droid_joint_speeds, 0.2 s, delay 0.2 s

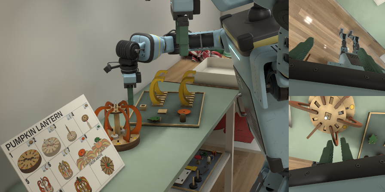R joints 88 44 -71 101 -101 99 -130, 487 -237 175, 1 -1 -100, 6 -100 1, 19. L joints 6 135 45 104 -38 102 -138, 323 288 531, 0 0 -100, 0 -100 0, 110. Torso joints 485. Base. Camera 407 1362 812, 1 -93 -36, -100 0 -5

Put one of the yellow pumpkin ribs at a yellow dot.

[-0.11, 0.68, 0.14, 0.25, 0.14, -0.07, -0.22, 0.82, 0.00, -0.01, -0.01, 0.00, -0.01, 0.00, -0.01, 0.00, 0.000, 0.000, 0.000, 0.00]
